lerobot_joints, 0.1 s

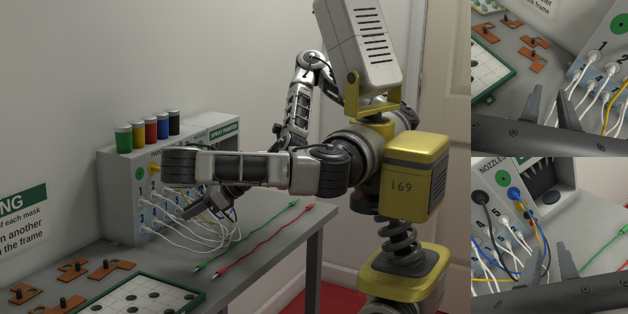R joints 116 9 -120 129 61 -98 -27, 409 -91 173, 75 -33 -57, -47 -87 -12, 24. L joints 94 36 -112 132 34 -105 -52, 444 180 142, 74 35 -57, 47 -88 7, 24. Torso joints 382. Base. Camera -439 1338 756, 51 -80 -31, -84 -54 0
{"right_j1.pos": 116.0, "right_j2.pos": 8.8, "right_j3.pos": -119.9, "right_j4.pos": 129.2, "right_j5.pos": 60.7, "right_j6.pos": -98.3, "right_j7.pos": -27.2, "right_grip.pos": 22, "left_j1.pos": 94.3, "left_j2.pos": 35.7, "left_j3.pos": -111.9, "left_j4.pos": 131.6, "left_j5.pos": 33.6, "left_j6.pos": -104.9, "left_j7.pos": -52.3, "left_grip.pos": 22, "t1.pos": 382.3, "forward.pos": 0.0, "left.pos": 0.0, "turn_left.pos": 0.0}

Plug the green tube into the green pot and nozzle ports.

{"right_j1.pos": 114.4, "right_j2.pos": 12.5, "right_j3.pos": -123.4, "right_j4.pos": 130.6, "right_j5.pos": 62.9, "right_j6.pos": -101.9, "right_j7.pos": -21.1, "right_grip.pos": 17, "left_j1.pos": 95.0, "left_j2.pos": 31.0, "left_j3.pos": -112.4, "left_j4.pos": 129.4, "left_j5.pos": 41.1, "left_j6.pos": -111.7, "left_j7.pos": -42.7, "left_grip.pos": 17, "t1.pos": 381.9, "forward.pos": 0.2, "left.pos": 0.0, "turn_left.pos": 0.0}
